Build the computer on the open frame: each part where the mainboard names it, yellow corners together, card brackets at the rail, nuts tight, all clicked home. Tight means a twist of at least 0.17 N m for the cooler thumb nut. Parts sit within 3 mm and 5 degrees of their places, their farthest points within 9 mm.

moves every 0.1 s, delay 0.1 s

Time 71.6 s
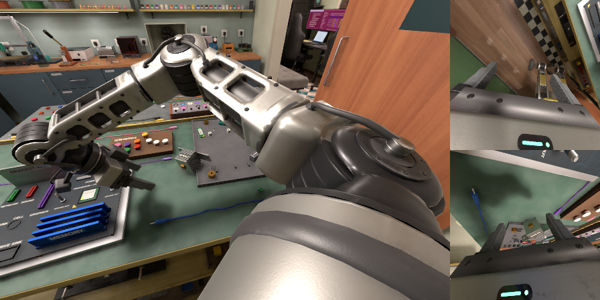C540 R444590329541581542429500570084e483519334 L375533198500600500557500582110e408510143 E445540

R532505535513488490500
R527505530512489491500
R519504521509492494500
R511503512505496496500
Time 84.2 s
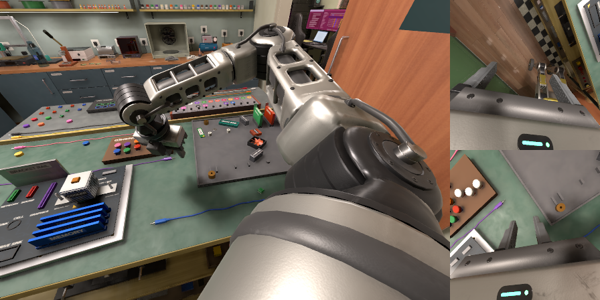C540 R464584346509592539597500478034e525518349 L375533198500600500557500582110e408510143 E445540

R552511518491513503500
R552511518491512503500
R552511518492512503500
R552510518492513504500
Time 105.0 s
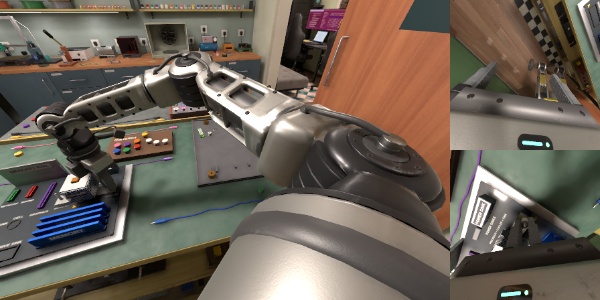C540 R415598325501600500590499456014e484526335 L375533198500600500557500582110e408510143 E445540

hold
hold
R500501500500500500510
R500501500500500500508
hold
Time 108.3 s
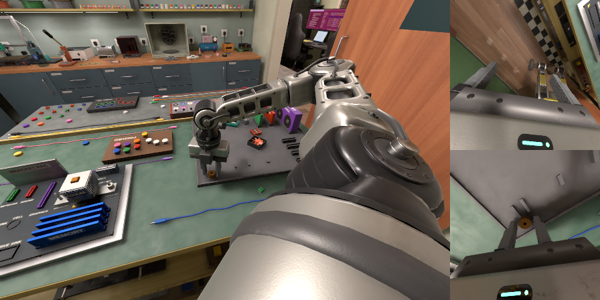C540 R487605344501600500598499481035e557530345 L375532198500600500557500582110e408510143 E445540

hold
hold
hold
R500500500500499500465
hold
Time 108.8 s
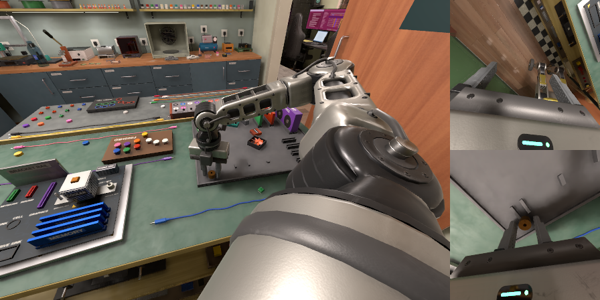C540 R487606344501600500598499481035e556530346 L375532198500600500557500582110e408510143 E445540

hold
hold
R500494500
R500484500
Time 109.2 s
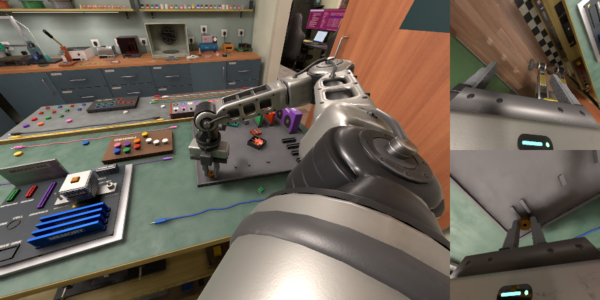C540 R487605344501600500598499482023e556530346 L375532198500600500557500582110e408510143 E445540

R496477499500499500500
R489477497500495500500
R478480495500489500500
R466484492500483500500
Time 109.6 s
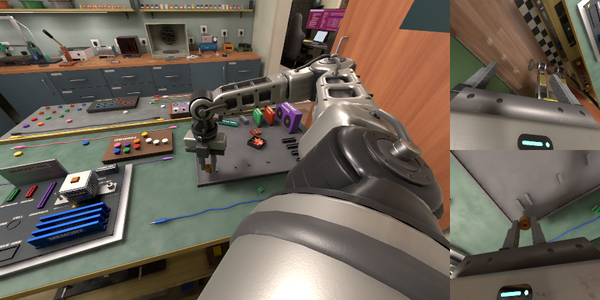C540 R484597343501600500599499487023e556529346 L375532198500600500557500582110e408510143 E445540

R456487489500477500500e453483511
R449490487500474500500e447483509
R445491487500472501500e442485504
R445492486500471501500
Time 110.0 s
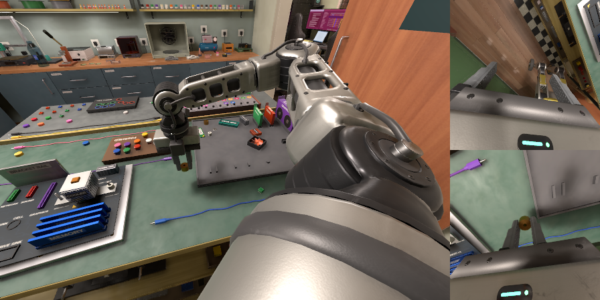C540 R465591338501600500598499521023e537523350 L375533198500600500557500582110e408510143 E445540

R445492486500472501500
R445494486500472500500
R444496486500471500500
R444496486500471501500
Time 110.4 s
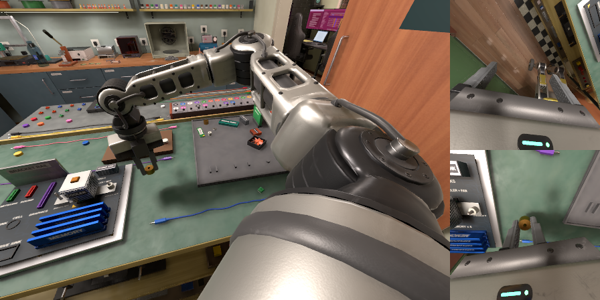C540 R441588332501600500580499560023e513519348 L375532198500600500557500582110e408510143 E445540

R448497487500473501500
R454499489500476501500
R464501492501482501500
R476503495501488501500
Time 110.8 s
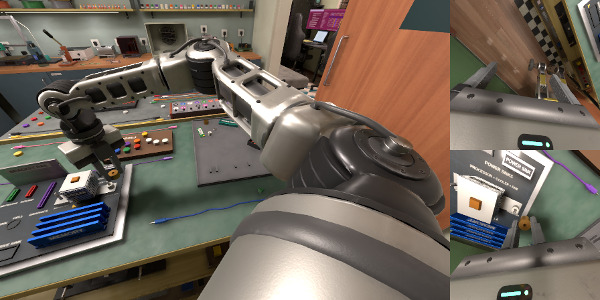C540 R420587326500600500552500585023e492521340 L375532198500600500557500582110e408510143 E445540

R488503498500493501500
R496502500
hold
hold
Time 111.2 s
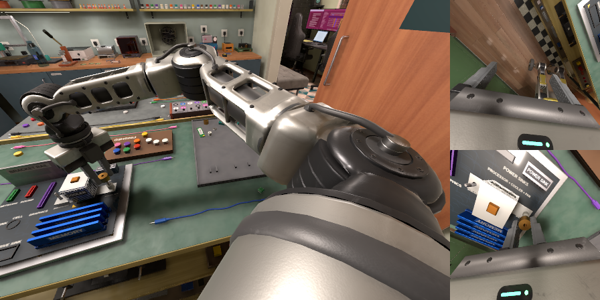C540 R415588325499600500544500590023e486523336 L375532198500600500557500582110e408510143 E445540

hold
R500501501
R500503501
R500505500500500499500
R500505500
R501505500
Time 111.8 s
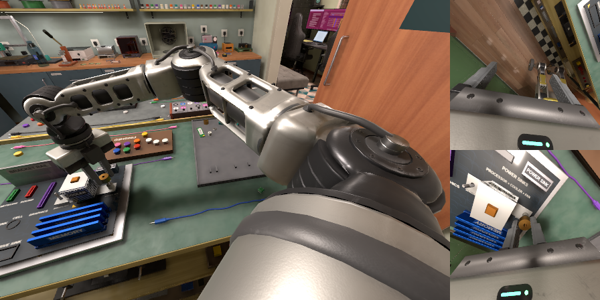C540 R415590325500600500544500590023e485523336 L375532198500600500557500582110e408510143 E445540

R501506500
R500506500
R500506500
R500505500
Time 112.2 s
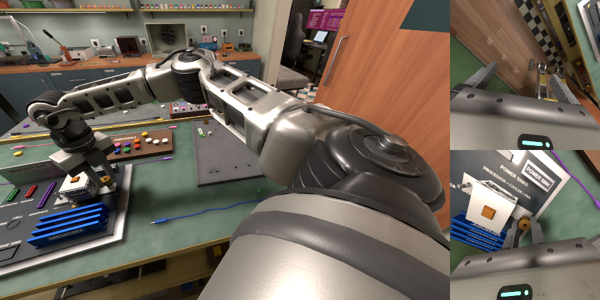C540 R415592325500600500544500590023e485525336 L375532198500600500557500582110e408510143 E445540

R500503500
hold
hold
R500501500500525500500
R500500500500549500500
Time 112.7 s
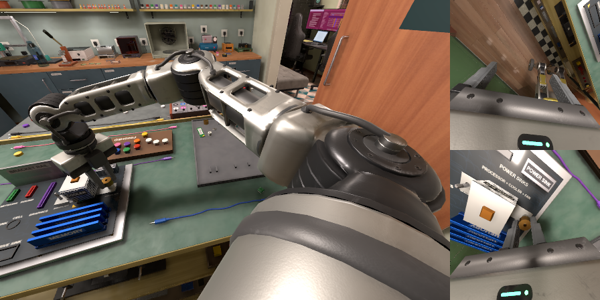C540 R415593325500600500544500590023e485525336 L375532198500600500557500582110e408510143 E445540

R500500500500559500500e500493499
R500500500500560500500
R500500500500560500500
R500500500500560500500
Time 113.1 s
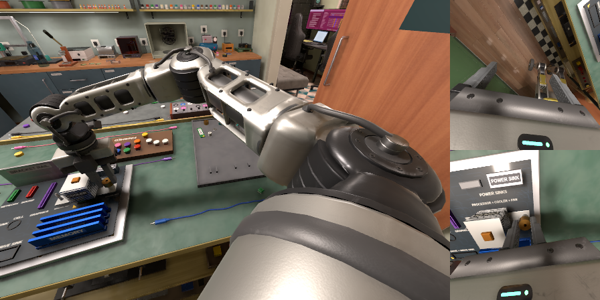C540 R415594325500600500595500532023e485524336 L375533198500600500557500582110e408510143 E445540

R500500500500560500500
R500500500500560500500
R500500500500560500500
R500500500500556499500
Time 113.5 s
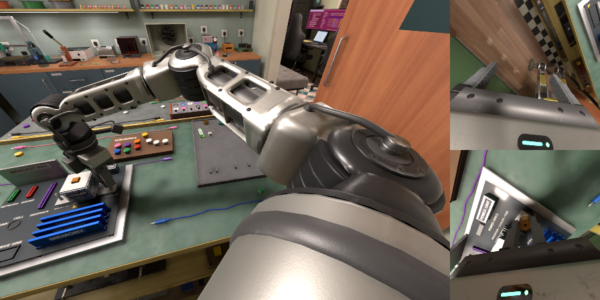C540 R415594325500600500585500447023e485522335 L375533198500600500557500582110e408510143 E445540

R500500500500536499500e498494497
hold
R500500500500502500500
hold
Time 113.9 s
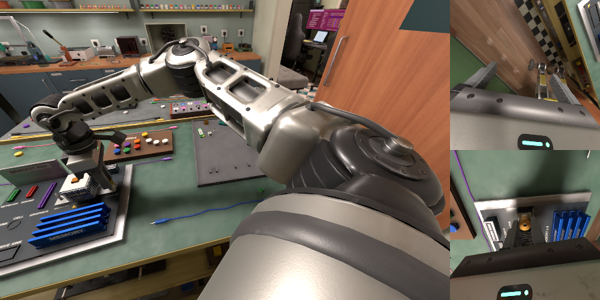C540 R415594325500600500545499411023e484520335 L375533198500600500557500582110e408510143 E445540

R500500500500500500510
R500500500500500500508
hold
hold
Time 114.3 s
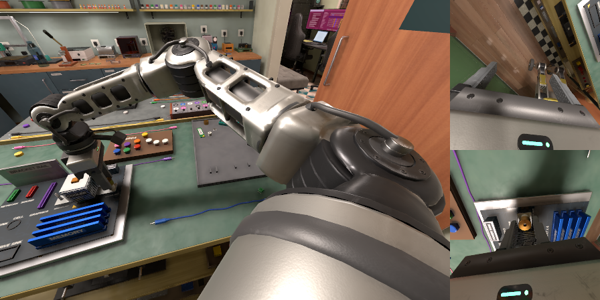C540 R415594325500600500545500411031e484520335 L375533198500600500557500582110e408510143 E445540

R500500500500496500500
R500500500500475500500
R500500500500453500500
R500501500500442500500
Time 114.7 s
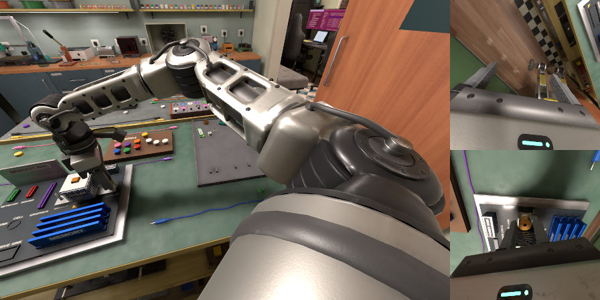C540 R415594325500600500566500425031e484521335 L375533198500600500557500582110e408510143 E445540

R500500500500440500500
R500500500500440500500
R500500500500439500500
R500500501500439500500
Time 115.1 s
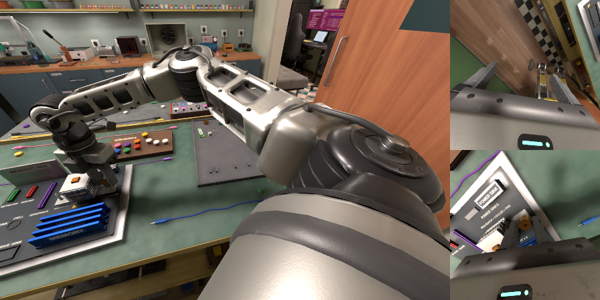C540 R415594325501600500600499503031e484523335 L375533198500600500557500582110e408510143 E445540

R500500500500439500500
R500500500500440500500
R500500500500440500500e502501501
R500500500500439500500
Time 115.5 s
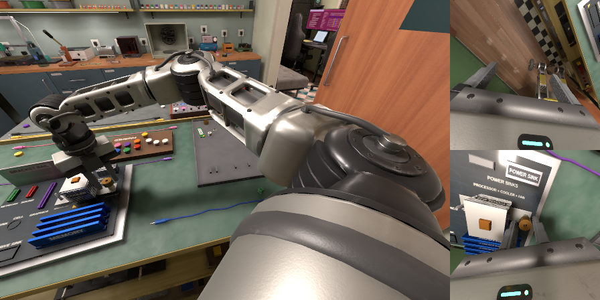C540 R415594325500600500561499579031e485525336 L375533198500600500557500582110e408510143 E445540

R500500500500439500500
R500500500500439500500
R500500500500440500500
R500500500500440500500
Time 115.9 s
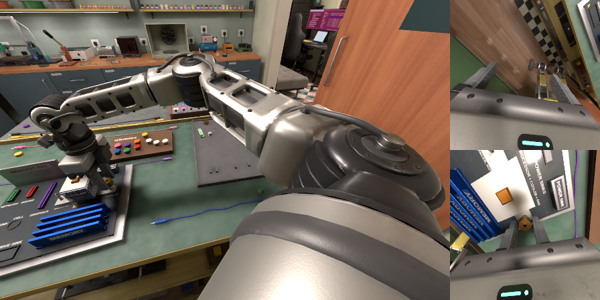C540 R415594325500600501476499597031e485527336 L375533198500600500557500582110e408510143 E445540

R500500500500439500500
R500500500499439500500e500499500
R500500500500439500500
R499500500500440500500
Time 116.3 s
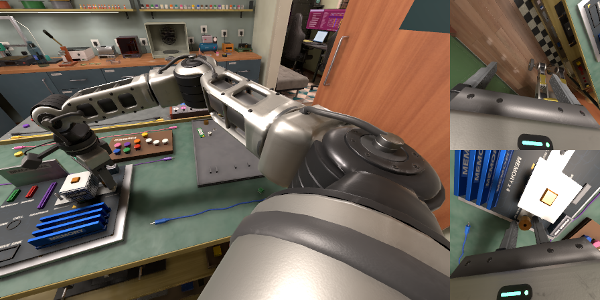C540 R415594325500600500409500542031e486527337 L375533198500600500557500582110e408510143 E445540

R500500500500440500500
R500500500500439500500
R500500500500439500500
R500500500500439500500
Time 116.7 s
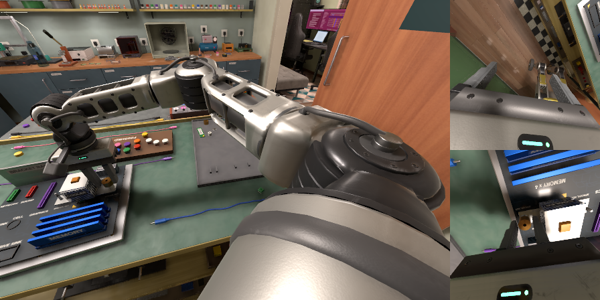C540 R415594325499600500410499456031e486528337 L375533198500600500557500582110e408510143 E445540

R500501500500444500500
R500500500500464500500
R500500500500486500487
hold
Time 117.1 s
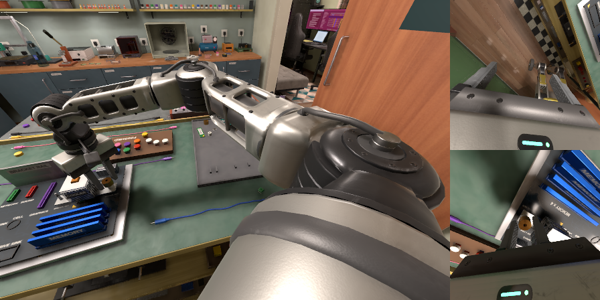C540 R415594325500600499456499410031e486530337 L375533198500600500557500582110e408510143 E445540

hold
hold
R500500500500504500500
R500500500500524500490
R500500500500544500500
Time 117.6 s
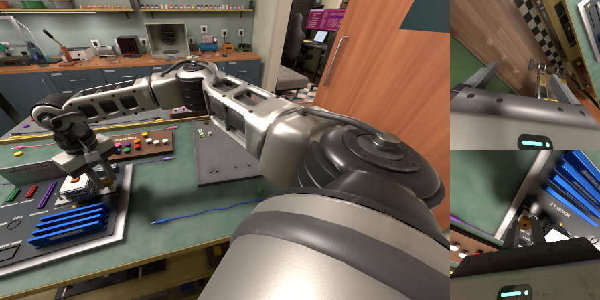C540 R415594325500600500454499411024e486530337 L375533198500600500557500582110e408510143 E445540

R500500500500554500500e498494499
R500500499500556500500
R500500499500556500500
R500500499500556500500
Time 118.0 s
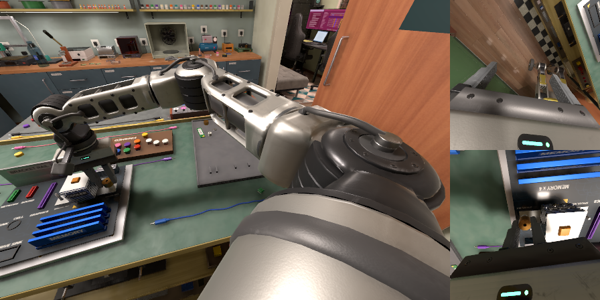C540 R415594325499600500407499463023e486528337 L375533198500600500557500582110e408510143 E445540

R500500499500556500500
R500500499500556500500
R500500499500556500500
R499500500500556500500
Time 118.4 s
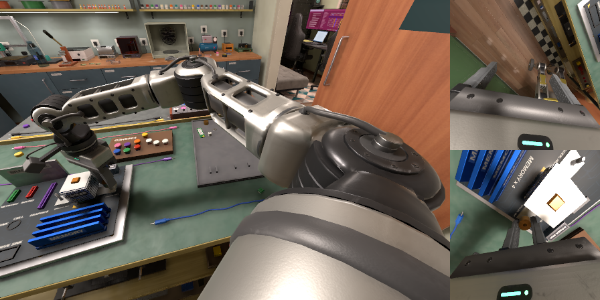C540 R415594325499600500410499544023e486528337 L375533198500600500557500582110e408510143 E445540

R499500500500556500500
R499500500500557500500e498495498
R499500500500557500500
R499500500500556500500
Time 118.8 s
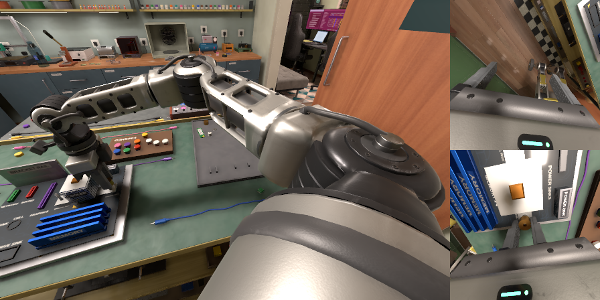C540 R415594325500600501471499596023e485527336 L375533198500600500557500582110e408510143 E445540

R499500500500556500500
R499500500500556500500
R499500500500557500500
R499500500500557500500
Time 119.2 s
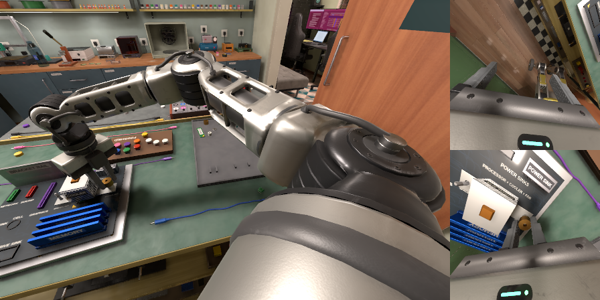C540 R415594325501600500551499586023e485525336 L375533198500600500557500582110e408510143 E445540

R499500500500556500500e498494498
R500500500500556500500
R500500501500556500500
R500500501500556500500
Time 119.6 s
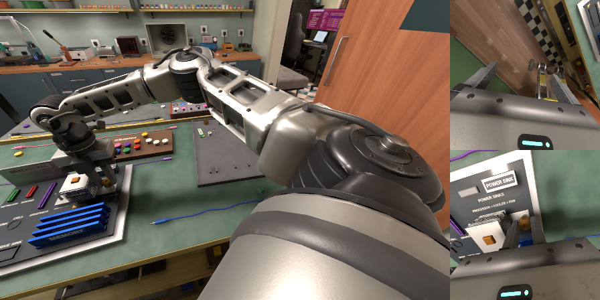C540 R415594325501600500598499520023e484524335 L375533198500600500557500582110e408510143 E445540

R500500500500557500500
R500500500500557500500
R500500500500556500500
R500500500500552500500
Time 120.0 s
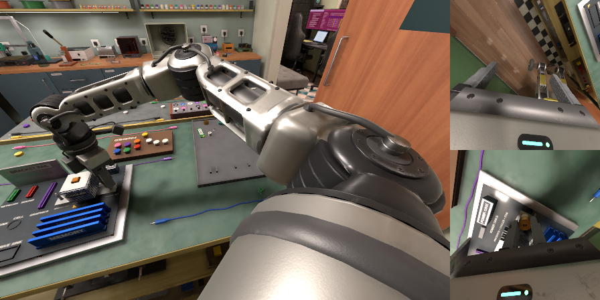C540 R415594325500600500581500441023e484522335 L375533198500600500557500582110e408510143 E445540

R500500500500533500500
R500500500500513500500
hold
hold
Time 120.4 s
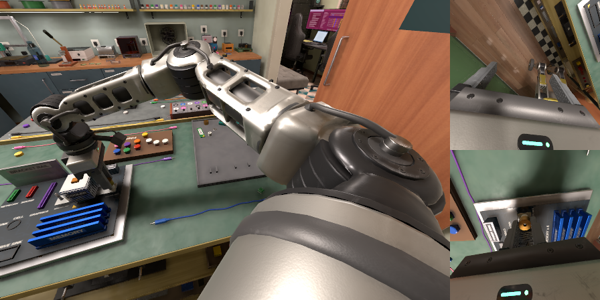C540 R415594325500600499543499410023e484522335 L375533198500600500557500582110e408510143 E445540

R500500500500499500510
R500500500500499500507
R500500500500500500500
hold
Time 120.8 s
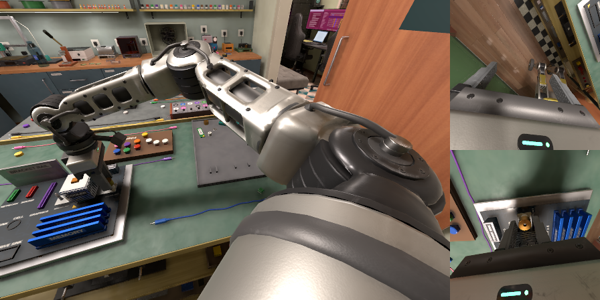C540 R415594325500600499543499410030e484522335 L375533198500600500557500582110e408510143 E445540

R500500500500496500500
R500499500500475500500
R500500500500453500500
R500500501500442500500e500501500
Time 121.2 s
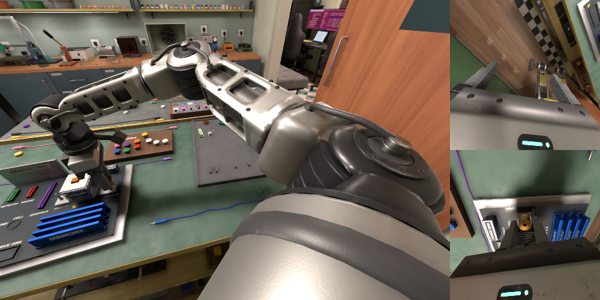C540 R415594325500600499556499417030e484522335 L375533198500600500557500582110e408510143 E445540

R501500501500440500500
R500500500500439500500
R500501500500439500500
R500500500500440500500
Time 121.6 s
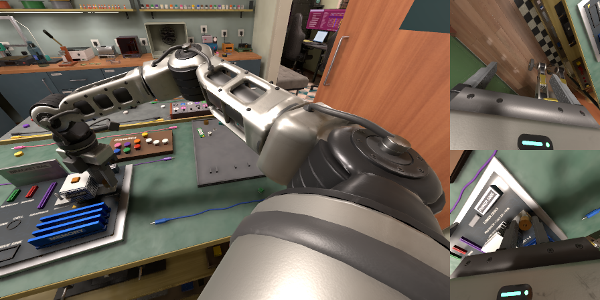C540 R415594325501600500599499489030e484523335 L375533198500600500557500582110e408510143 E445540

R500500500500440500500
R500500500500439500500
R500500500500439501500
R500500500500439501500
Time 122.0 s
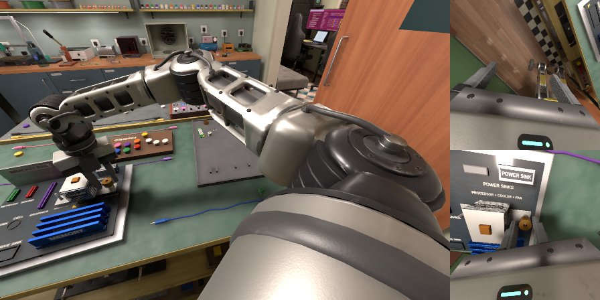C540 R415594325501600500571499571030e485525336 L375533198500600500557500582110e408510143 E445540

R500500500500440500500
R500500500500440500500e500499500
R500500500500439500500
R500500500500439500500
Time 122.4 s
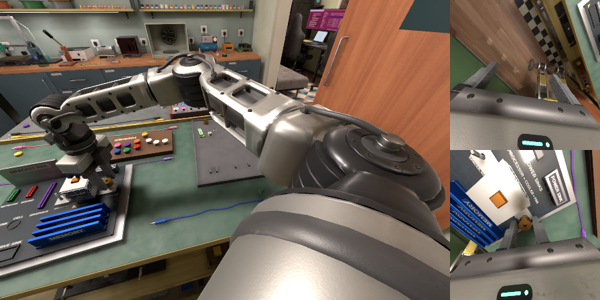C540 R415594325500600500490500599030e485526336 L375533198500600500557500582110e408510143 E445540

R500500500500439500500
R500500500500440500500
R500500500500440500500
R500500500500439500500
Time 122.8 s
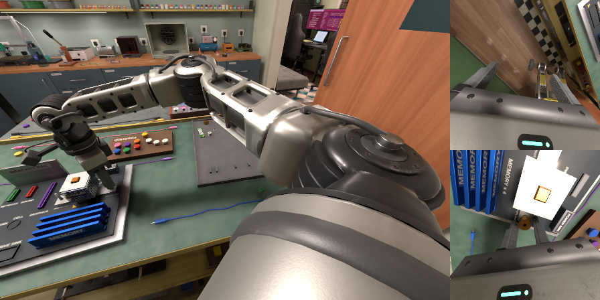C540 R415594325500600500416500554030e486527337 L375533198500600500557500582110e408510143 E445540

R500500500500439500500
R500500500500439500500
R500500500500440500500
R500500500500440500500
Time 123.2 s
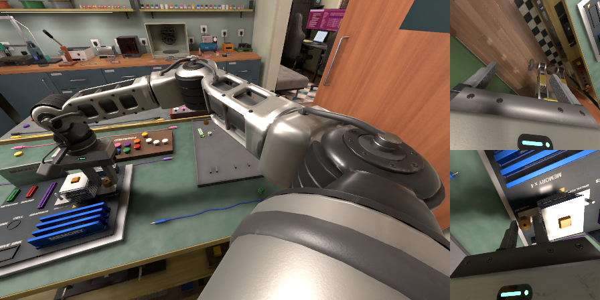C540 R415594325499600500405499468030e486529337 L375533198500600500557500582110e408510143 E445540

R500500500500443500500e498498499
R500500500500464500500
R500500500500487500486
R500500500500498500500
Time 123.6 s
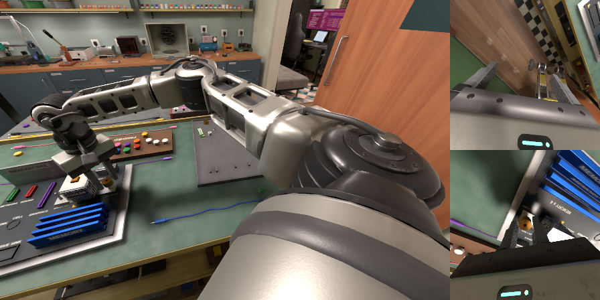C540 R415593325500600500452499412030e486529337 L375532198500600500557500582110e408510143 E445540

hold
hold
R500500500500504500500
R500500500500525500500
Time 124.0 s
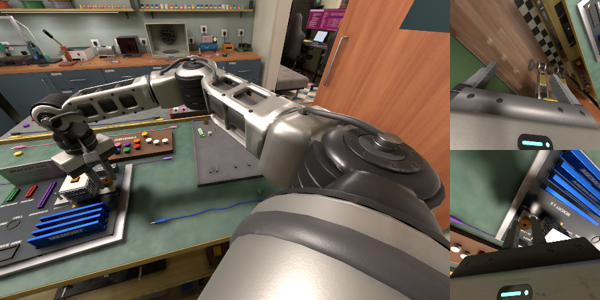C540 R415593325500600499454499411024e486529337 L375532198500600500557500582110e408510143 E445540

R500500500500547500490
R500500500500558500500
R500500500500560500500
R500500500500561500500
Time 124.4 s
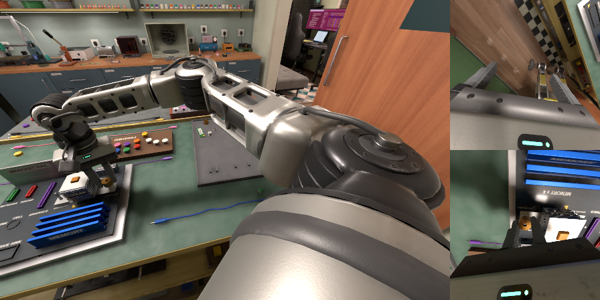C540 R415593325500600500413499451024e486528337 L375532198500600500557500582110e408510143 E445540

R500500500500561500500
R500500500500560500500
R500500500500560500500e499495499
R500500500500561500500
